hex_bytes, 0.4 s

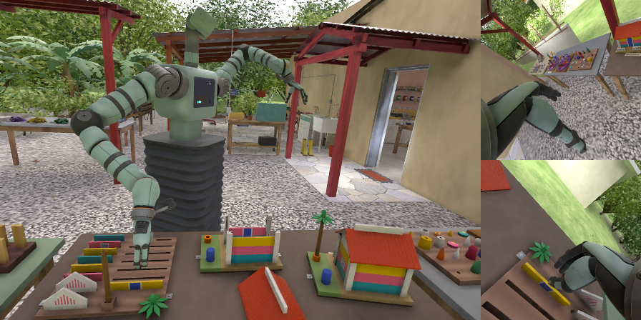R -239 481 592, 0 100 0, 12 0 -99, 17, tips 12 25 104, 18 54 105, 3 55 105. L 304 49 1383, 0 100 0, -93 0 38, 81, tips 13 10 103, 18 -89 104, 3 -90 105. Base. Camera 1280, 2 27 96, 100 -6 0

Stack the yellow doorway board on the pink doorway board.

6C98479B88138057FFC828008008008008008008008008008038057FD800800800000800800800800800800800800800800800800
